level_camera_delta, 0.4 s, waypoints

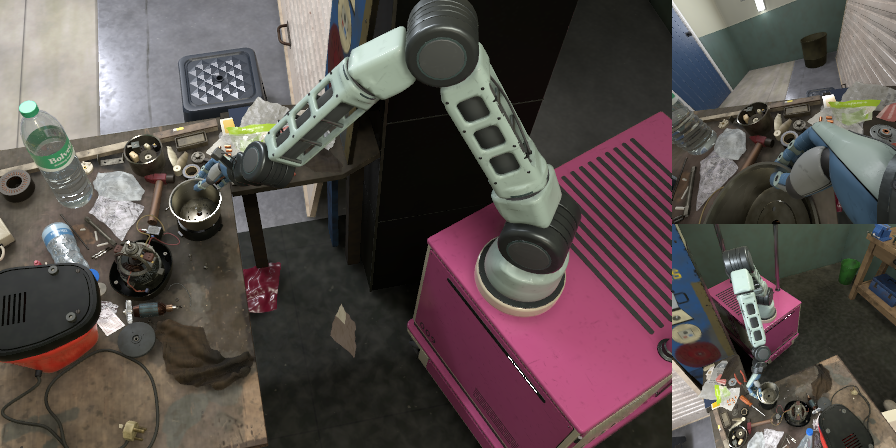R -292 1188 860, -76 60 -27, -10 30 95, 0, tips 12 32 104, 17 44 105, 4 46 106, -10 44 103, -23 42 92. Camera 1274, 0 84 54, 100 0 0

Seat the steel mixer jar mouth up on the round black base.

R495509512499500500501t503513495i500496498m500495498r501495498l500500500
